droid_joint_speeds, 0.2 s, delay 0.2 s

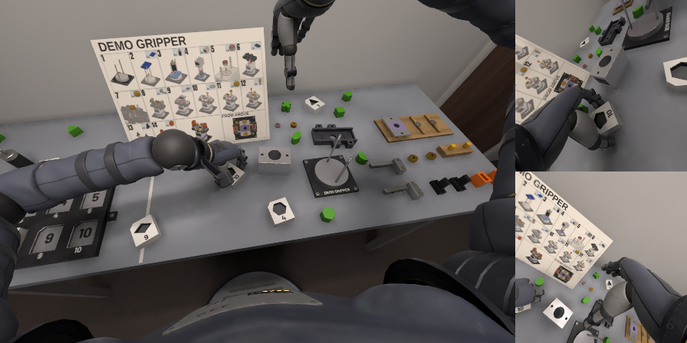R joints 108 40 -77 115 -103 96 -107, 495 -119 286, 0 0 -100, 100 0 0, 96, tips 15 -12 123, 21 106 124, 4 106 125, -13 107 122, -28 104 102. L joints 65 37 -81 123 46 -67 42, 434 15 23, 0 0 -100, -70 72 0, 66, tips 15 -6 124, 24 -87 125, 6 -87 125, -10 -40 66, -22 -39 59. Torso joints 626. Base. Camera 120 -11 505, 54 -8 -84, -15 -99 0

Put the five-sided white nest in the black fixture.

[0.00, 0.00, 0.00, 0.00, 0.00, 0.00, 0.00, 0.00, 0.000, 0.000, 0.000, 0.000, 0.000, 0.000, 0.000, 0.000, 0.000, 0.000, 0.000, 0.000, 0.000, 0.000, 0.000, -0.01, 0.00, -0.01, 0.00, -0.01, 0.01, 0.00, 0.57, 0.000, -0.040, 0.000, 0.000, 0.040, 0.000, 0.000, 0.040, 0.000, 0.000, 0.000, 0.000, 0.000, 0.000, 0.000, 0.000, 0.000, 0.000, 0.00]
